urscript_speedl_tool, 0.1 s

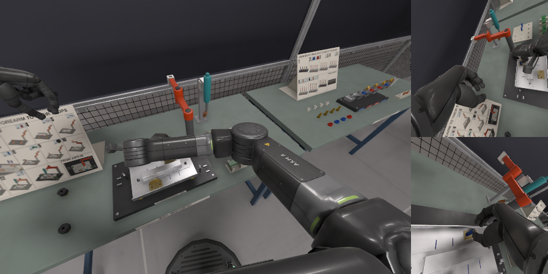R -178 502 379, 5 99 15, 10 -15 98, 20, tips 15 29 124, 24 64 125, 7 65 125, -10 40 66, -22 38 59. L -423 246 319, 0 100 0, -44 0 -90, 12, tips 15 -33 125, 24 -60 126, 6 -61 125, -10 -40 66, -22 -39 60. Base. Head -9 47. Camera 617, 0 73 68, 100 0 0

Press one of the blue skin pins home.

speedl(in_tool([-0.005, 0.044, 0.003, 0.00, 0.00, 0.00]), a=5) # right
rq_move(201) # right
set_thumb([0.000, 0.000, 0.000]) # right
set_index([0.000, 0.000, 0.000]) # right
set_middle([0.000, 0.000, 0.000]) # right
set_ring([0.000, 0.000, 0.000]) # right
set_little([0.000, 0.000, 0.000]) # right
speedl(in_tool([0.000, 0.000, 0.000, 0.00, 0.00, 0.00]), a=5) # left
rq_move(222) # left
set_thumb([0.000, 0.000, 0.000]) # left
set_index([0.000, 0.000, 0.000]) # left
set_middle([0.000, 0.000, 0.000]) # left
set_ring([0.000, 0.000, 0.000]) # left
set_little([0.000, 0.000, 0.000]) # left
set_base([0.000, 0.000, 0.00])
set_head([0.00, 0.00])
